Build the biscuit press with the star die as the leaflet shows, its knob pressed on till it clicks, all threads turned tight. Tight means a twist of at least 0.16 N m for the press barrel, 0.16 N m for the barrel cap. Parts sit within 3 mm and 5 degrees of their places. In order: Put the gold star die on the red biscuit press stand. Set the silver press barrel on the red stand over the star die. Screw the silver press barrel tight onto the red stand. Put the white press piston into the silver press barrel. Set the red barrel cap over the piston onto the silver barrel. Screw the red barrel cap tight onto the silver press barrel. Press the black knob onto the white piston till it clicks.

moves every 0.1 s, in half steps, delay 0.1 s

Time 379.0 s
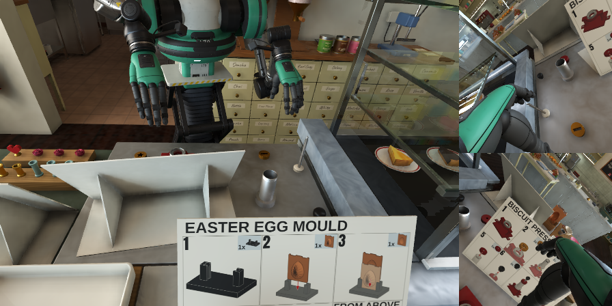C537 R459579397500600501535501406096t515488623i521606624m504606625r487607622l472604602e376503454 L549596448500600501465499594096t515512623i521394624m504394625r487393622l472396602e547611524

hold
B499499496
B495497485
B490495470
B485493455
B481491443
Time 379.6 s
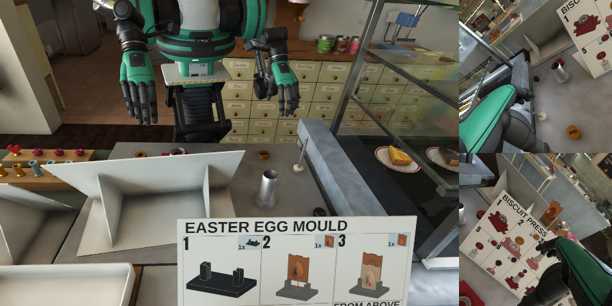C537 R450579399500600501530501405096t515488623i521606624m504606625r487607622l472604602e372503459 L543596445500600501470499596096t515512623i521394624m504394625r487393622l472396602e546611523

B477489432
B475488425
B473488421
B473488421
B474489424
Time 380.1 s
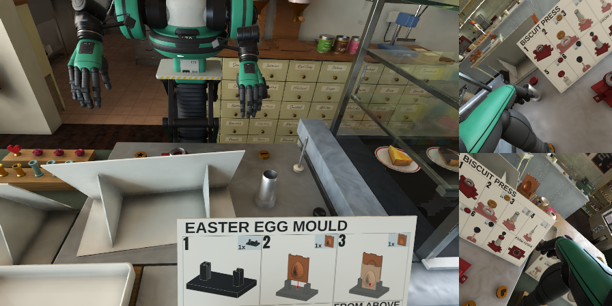C537 R412579418500600501506501400096t515488623i521606624m504606625r487607622l472604602e351503492 L513596440500600501495499600096t515512623i521394624m504394625r487393622l472396602e535611514

B477489431
B480491441
B485492453
B490495468
B495497484
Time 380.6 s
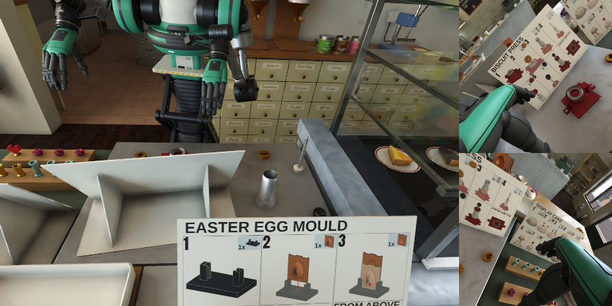C537 R384579441500600500485500401096t515488623i521606624m504606625r487607622l472604602e340503529 L487595442501600500515500599096t515512623i521394624m504394625r487393622l472396602e524611509

hold
hold
hold
hold
hold
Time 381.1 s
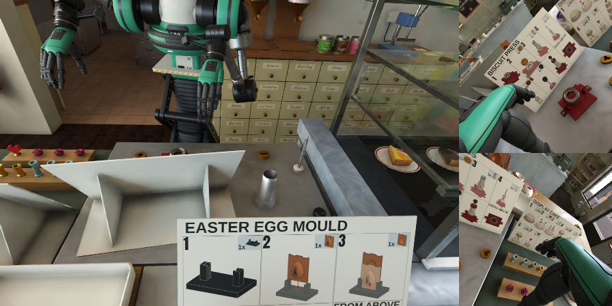C537 R382579443500600501484501401096t515488623i521606624m504606625r487607622l472604602e339503533 L485596442500600501517499599096t515512623i521394624m504394625r487393622l472396602e522611508

hold
Li501500500r500505501
Lm501500500r500528499l501515506
Li502500500m502500500r501560478l505546502
Lr502559452l507563478
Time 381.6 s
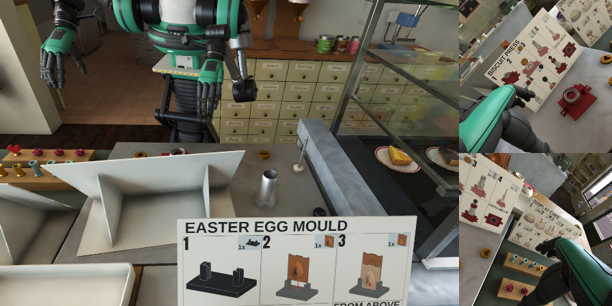C537 R382579443500600501484501401096t515488623i521606624m504606625r487607622l472604602e339503533 L485596442500600501517499599096t515512623i522394624m504394625r487411622l472404606e522611509

Lr504535447l506548454
Ll503520458
Lr500500488l501502479
Ll500499493
L493502500500502500500t500496501i501507501m500504500r500500499
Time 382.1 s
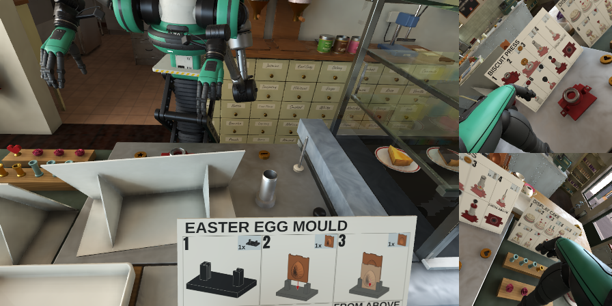C537 R382579443500600501484501401096t515488623i521606624m504606625r487607622l472604602e339503533 L485596442500600500517499599096t515512623i523394624m506394625r490460567l478462563e522611508

L474504498500506500500t500490501i501513501m500510500
L450510497500510500500t500489501i500514501m500512500l501499499
L424516495500516500500t500487500i500512500m500512500
L405520493500520500500t500488500i500505500m500512500e480496477
L393522492499524502500t500494500i500504500m500505500e487490465
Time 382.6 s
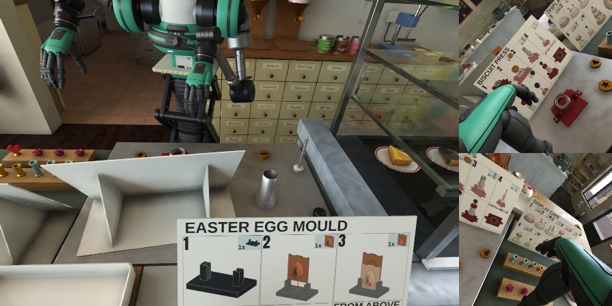C537 R382579443500600501484501401096t515488623i521606624m504606625r487607622l472604602e339503533 L474598441501600501525499597073t515498624i524412626m506408625r490460566l479461560e520611507

L388522493499524502500t500495500i500503500m500505500e489486459
L385524493499524502500t500494500l500500499e485482454
L385522493499524502500t500499500i500501500m500501500e478480453
L388524493500524503500t500496500i500502500m500502500e477478450
L395522493500524503500t500501500i500501500e481472448
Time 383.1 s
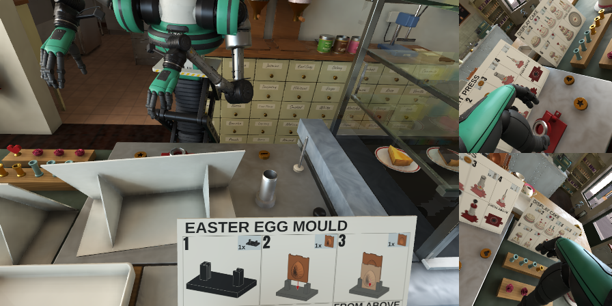C537 R382579443500600501484501401096t515488623i521606624m504606625r487607622l472604602e339503533 L446604439501600500544499590061t515490624i524415626m506414625r490460566l479461559e515608496

L408520493500520503500e488468446
L424516495499516502500l500500501e489468454
L442512497499512502500e490478467
L461506498500510503500e493484480
L482504501e500492490
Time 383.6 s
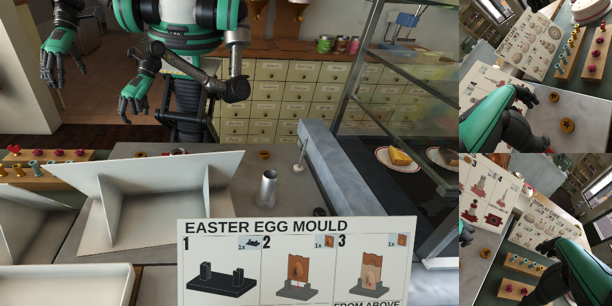C537 R382579443500600501484501401096t515488623i521606624m504606625r487607622l472604602e339503533 L426609438501600500557499582060t515491624i524416626m506415625r490460566l479461560e511600484

L496500499
hold
hold
hold
L499500502e516484482
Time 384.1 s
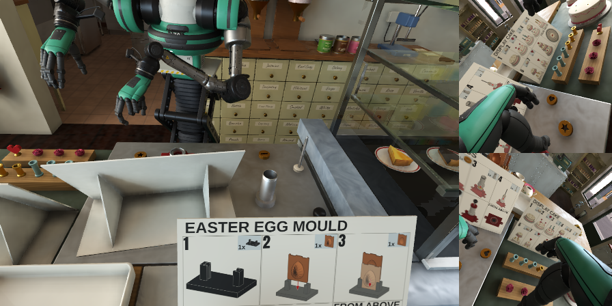C537 R382579443500600501484501401096t515488623i521606624m504606625r487607622l472604602e339503533 L425609437500600500558500581060t515491624i524416626m506416625r490460566l479461560e510599483

Le534460458
Le545442444
Le544434445
L500500500500500500500e539430449
Le533426452
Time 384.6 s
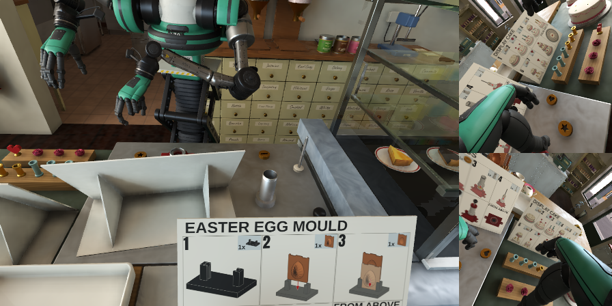C537 R382579443500600501484501401096t515488623i521606624m504606625r487607622l472604602e339503533 L425609437500600500558500581060t515491624i524416626m506416625r490460566l479461560e518589473

L502500501e528424456
Le525422461
Le518420466
L500500500e513416470
Le507430478
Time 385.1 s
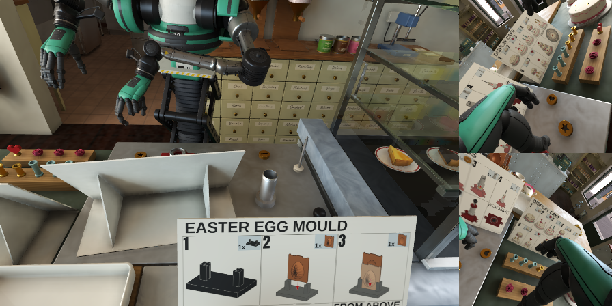C537 R382579443500600501484501401096t515488623i521606624m504606625r487607622l472604602e339503533 L425609437500600500558500581060t515491624i524416626m506416625r490460566l479461560e524570463

hold
L502498501
hold
hold
hold
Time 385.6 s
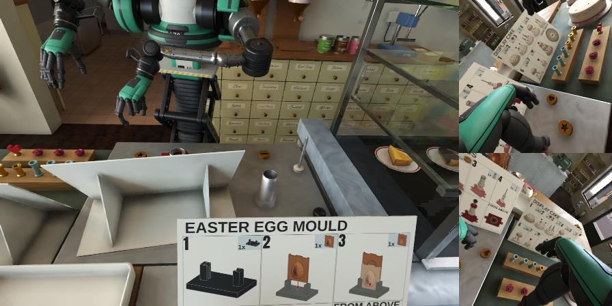C537 R382579443500600501484501401096t515488623i521606624m504606625r487607622l472604602e339503533 L425609437500600500558500581060t515491624i524416626m506416625r490460566l479461560e526562460

R500500500 L500502500
R500510500e498512499 L500512500e498534503
R500526500e497528498 L500526500e495570506
R500546500e494548495 L499544502503500500500e494598508
R500554497e493554492 L498554499e493602510
R500556497501500498500e493554492 L498558499e493598510
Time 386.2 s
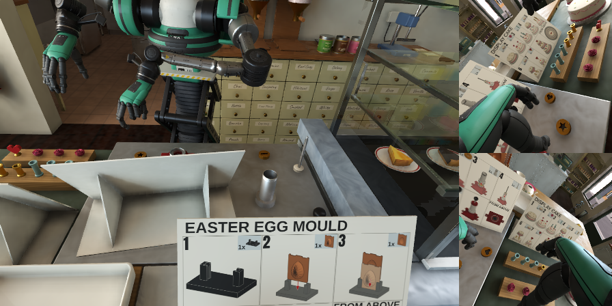C537 R382584443500600501484501401096t515488623i521606624m504606625r487607622l472604602e338508533 L425614438500600500558500581060t515491624i524416626m506416625r490460566l479461560e525573461

R500550500e495552494 L500550500e494586505
R502544501e492552497 L500542500e494578501
R500544500e492554497 L502544501e494578501
R500544500e492556497 L500544500e493578500
R499546502502500501500e491558496 L500546500e492580501
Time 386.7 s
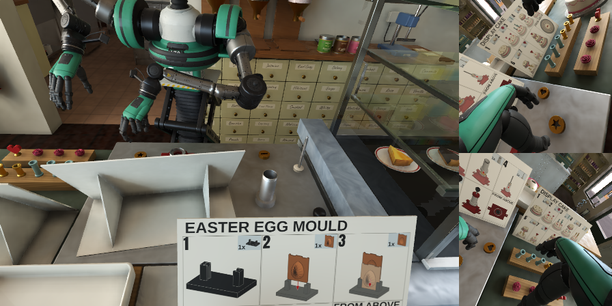C537 R382597442501600501484501401096t515488623i521606624m504606625r487607622l472604602e336521531 L425627437500600501558499581060t515491624i524416626m506416625r490460566l479461560e523595463

R500542500e491558498 L500542500e489578502
R500542500e491558498 L500542500e488582503
R502536501e490560503 L499534502e485584504
R500524503497500500500e490556507 L500524500e480578503
R500506503 L500506500497500500500e482552507
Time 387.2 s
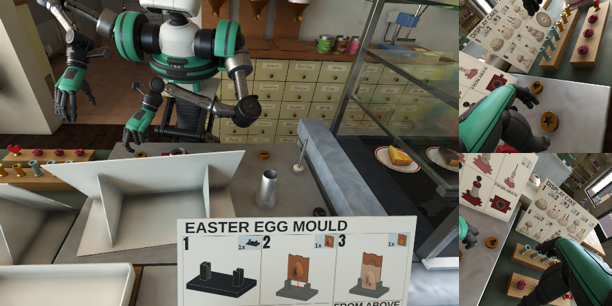C537 R382608443501600502484502401096t515488623i521606624m504606625r487607622l472604602e334536531 L425638437500600501558499581060t515491624i524416626m506416625r490460566l479461560e521615463

R500496503
L500496503
hold
R500504500
hold
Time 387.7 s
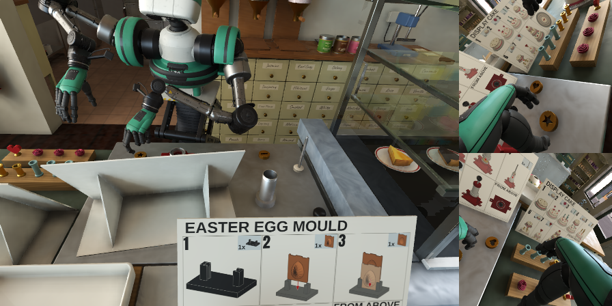C537 R382609443500600500484500401096t515488623i521606624m504606625r487607622l472604602e333540532 L425638438500600500558500581060t515491624i524416626m506416625r490460566l479461560e519622464

L498506499t500495500i500505500m500505500
L497514498
L498524496t500495500i500505500m501505500
L498532496t500496500i500502500l500500499
L498534496t500488499i500505500m500506499r500500498l500500498
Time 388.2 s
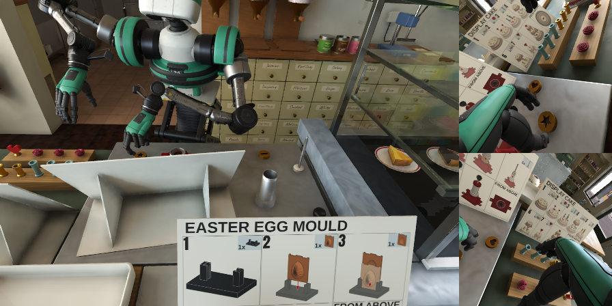C537 R382609443500600500484500401096t515488623i521606624m504606625r487607622l472604602e333540532 L425641437500600500558500581051t515486624i524421626m506420625r490460566l479461560e519622465

L498532499t500499500i500501500m500501500r500499500l501500500
L500526500r500500501
L502520501i500498500r500500501
L502516501
L500512500
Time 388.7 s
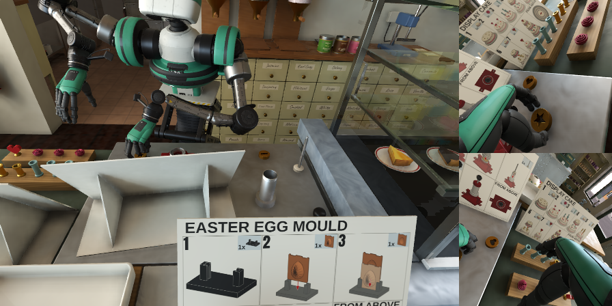C537 R382609443500600500484500401096t515488623i521606624m504606625r487607622l472604602e333540532 L424648437500600500558500581046t515484624i524422626m506422625r490460566l479461560e520625467

L500510500
hold
L500506500501500498500m500499500
hold
hold
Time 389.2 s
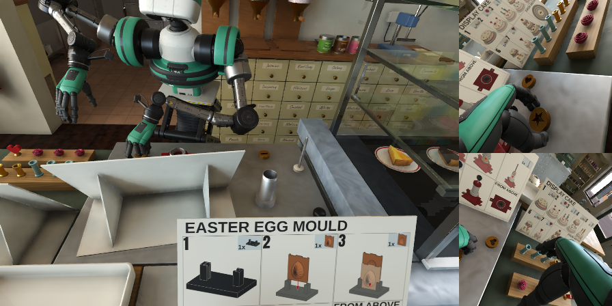C537 R382609443500600500484500401096t515488623i521606624m504606625r487607622l472604602e333540532 L424649437500600500558500581048t515485624i524422626m506422625r490460566l479461560e520625467

L500502503t500497500i500503500m500502500
L502498504t500491500i500508500m500508500
Lt500497500i500502500m500501500
L502498501t501490499i500505499m500504499r500500498l500500498
Lt501485497i499507498m500506498r500500497
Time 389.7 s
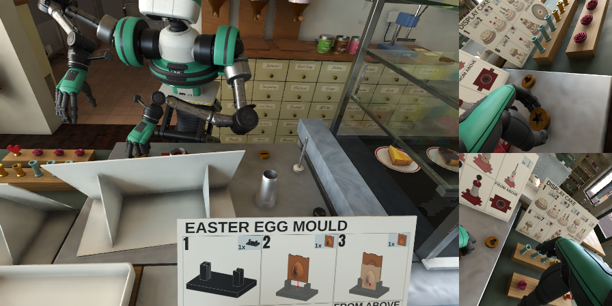C537 R382609443500600500484501401096t515488623i521606624m504606625r487607622l472604602e333540532 L424649437500600500558500581041t515481624i524425626m506425625r490460566l479461560e520625467

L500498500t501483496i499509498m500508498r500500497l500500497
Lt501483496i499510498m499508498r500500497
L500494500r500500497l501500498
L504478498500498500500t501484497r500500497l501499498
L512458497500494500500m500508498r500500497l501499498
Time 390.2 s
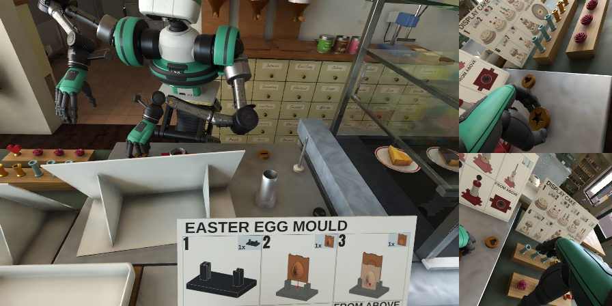C537 R382609443500600500484501401096t515488623i521606624m504606625r487607622l472604602e333540532 L425649437501600500558499581037t515479624i524426625m506427625r490460562l479461556e520625467

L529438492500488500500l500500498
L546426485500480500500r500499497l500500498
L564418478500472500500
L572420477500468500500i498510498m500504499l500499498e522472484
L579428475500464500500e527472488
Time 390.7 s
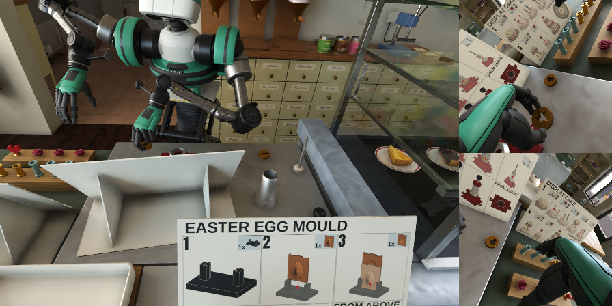C537 R382609443500600500484501401096t515488623i521606624m504606625r487607622l472604602e333540532 L435632433500600500545500590034t514478624i524426625m506431624r490459558l479460553e522621464

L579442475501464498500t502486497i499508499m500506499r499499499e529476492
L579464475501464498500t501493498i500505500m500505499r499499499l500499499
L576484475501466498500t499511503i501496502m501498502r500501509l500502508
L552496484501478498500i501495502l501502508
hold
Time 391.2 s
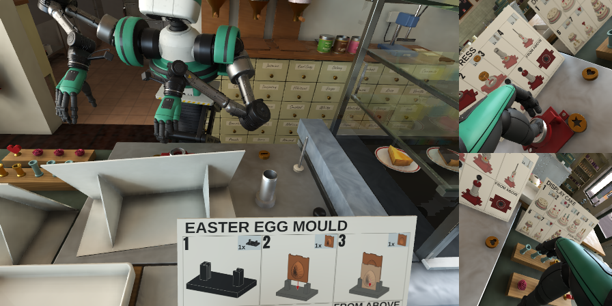C537 R382609443500600500484501401096t515488623i521606624m504606625r487607622l472604602e333540532 L454622427500600500516500599015t516466622i523436624m506435624r490460561l479460555e530617464

Lr500500502l500500502
hold
L496500502498504499500t500504500i500497500m500497500
L485502506499516494500t500509500i500491500m500491500
L472506511497530488500t500513500i500487500m500487500
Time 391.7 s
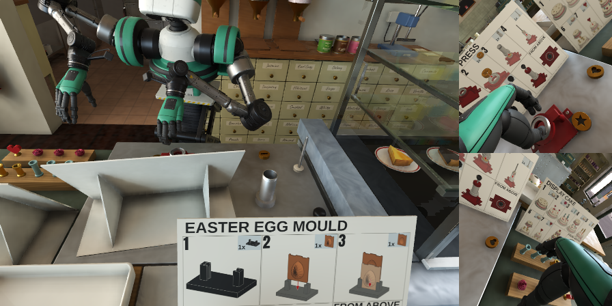C537 R382609443500600500484501401096t515488623i521606624m504606625r487607622l472604602e333540532 L455622427501600500517500599029t515475624i523431625m507431625r490460566l479461560e531616464

L457514517493544480500t500511500
L450522523490554477500
L452530524489556482500
L460540520491552488500
L470554517495542494500
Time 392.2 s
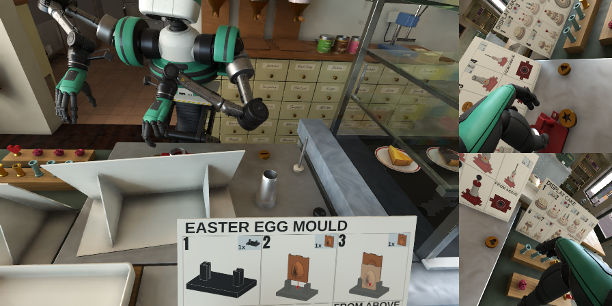C537 R382609443500600500484501401096t515488623i521606624m504606625r487607622l472604602e333540532 L444627431515598490555500584053t515488624i523419625m507419625r490460566l479461560e528615462

L480562513498530496500
L490556507
L496540502499506502500
L499522502
hold
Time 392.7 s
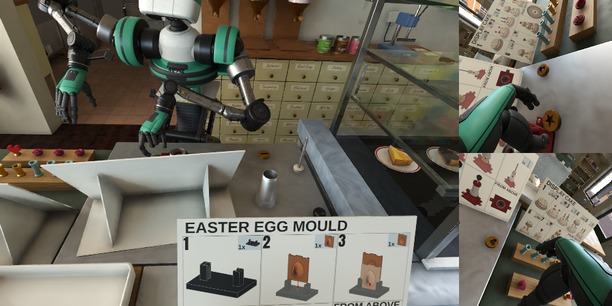C537 R382609443500600500484501401096t515488623i521606624m504606625r487607622l472604602e333540532 L441639433515598485569500572054t515488624i523419625m507419625r490460566l479461560e531618465

hold
hold
L501510498t500499500
L501524498503500500500t500494500i500503500m499503500l500500499
L501532498t500497500i500502500m500502500l501500500
L500532500t500495500i500502500m500502500
